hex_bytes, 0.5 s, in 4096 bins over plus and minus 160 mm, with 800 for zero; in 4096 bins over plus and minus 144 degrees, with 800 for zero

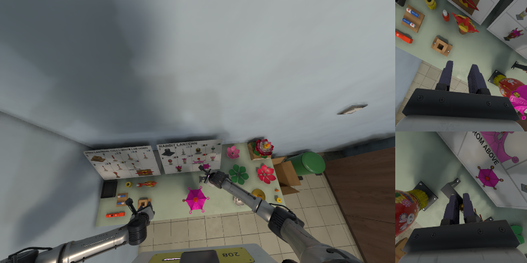R 63 942 80, -33 93 17, 45 0 89, 12. L -279 818 -89, -18 91 37, 90 0 45, 34. Base. Camera 1057, 0 91 40, 100 0 0

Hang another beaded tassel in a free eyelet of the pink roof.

9687F449D800800800E9D800800800800800800A40800800800
